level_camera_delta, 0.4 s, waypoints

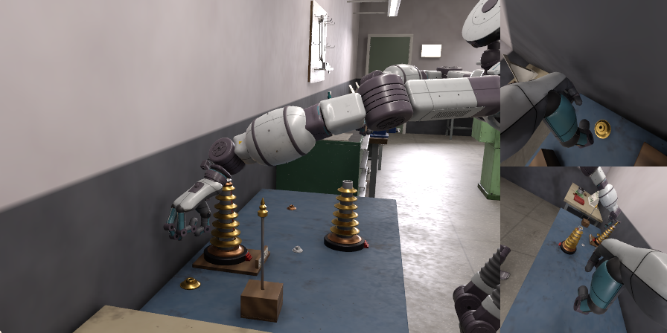R 483 275 1915, -2 100 -3, -53 -4 -84, 23, tips 24 28 133, 25 88 135, 9 54 93. L -162 465 1207, -2 100 -3, 71 4 70, 23, tips 24 -28 133, 25 -89 135, 9 -54 92. Base. Camera 603, 0 21 98, 100 -1 0

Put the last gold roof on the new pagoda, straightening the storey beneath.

R500500500500500500499t500500500i499500500m500500500 L543449501501518499501t500500500i500499500m500500500 B500500500
